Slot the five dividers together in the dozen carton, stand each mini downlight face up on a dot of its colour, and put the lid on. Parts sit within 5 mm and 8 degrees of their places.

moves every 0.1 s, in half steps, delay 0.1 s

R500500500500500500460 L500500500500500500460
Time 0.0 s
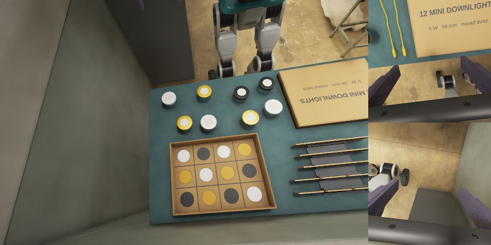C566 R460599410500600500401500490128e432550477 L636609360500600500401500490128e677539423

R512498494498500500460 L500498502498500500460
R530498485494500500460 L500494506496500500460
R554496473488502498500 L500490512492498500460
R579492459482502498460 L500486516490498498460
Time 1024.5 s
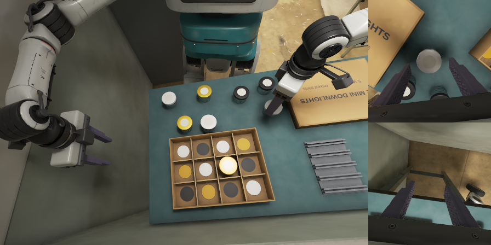C566 R416625279500600500491500600063e398566352 L556637319500600499436499423080e628550329

L530414477
L532406473e519482536
L530412475
L526424480
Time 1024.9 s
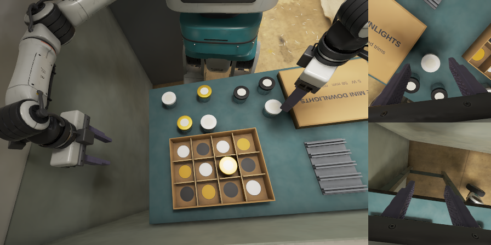C566 R416625279500600500491500600063e398566352 L562619314499600499436499423080e634548338

L520444486
L512464490
L506484494
hold
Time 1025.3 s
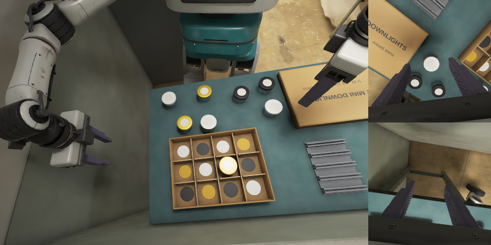C566 R416625279500600500491500600063e398566352 L566606311499600500436499423080e635547341

hold
L500500500
L498502500
L492514504
L486532510
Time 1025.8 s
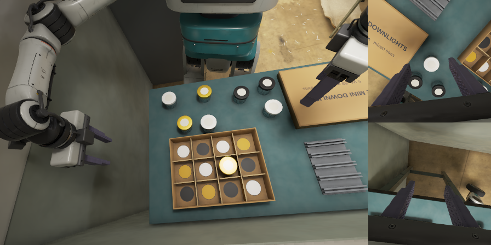C566 R416625279500600500491500600063e398566352 L566606310500600499436499423080e635546341

L478552518
L470570527e486500480
L466586529502500500500
L466592529
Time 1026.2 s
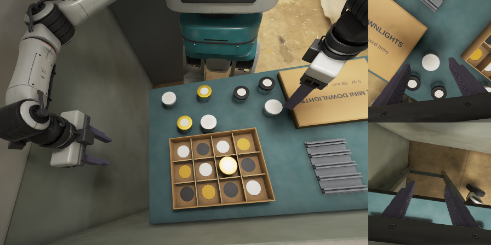C566 R416625279500600500491500600063e398566351 L561619315500600500436500423080e633547337

L470586525
L478574518
L488556510e484510478
L494538504
